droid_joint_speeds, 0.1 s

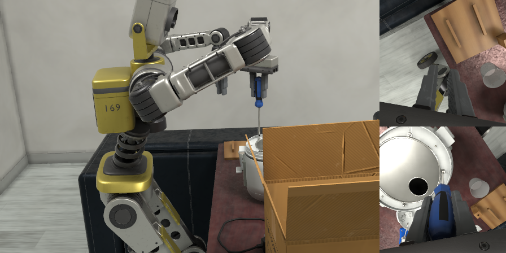R joints 116 7 -96 90 -63 88 26, 379 41 326, -2 1 -100, -82 58 2, 24. L joints 97 96 -86 127 96 -99 74, 291 391 243, -1 0 -100, 69 -73 0, 15. Torso joints 394. Base. Camera 128 -1618 817, 1 94 -33, 100 -4 -7

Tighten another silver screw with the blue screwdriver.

[-0.23, 0.05, 0.29, 0.03, -0.22, 0.21, -2.05, 1.00, 0.00, 0.00, 0.00, 0.00, 0.00, 0.00, 0.01, 0.87, 0.000, 0.000, 0.000, 0.00]
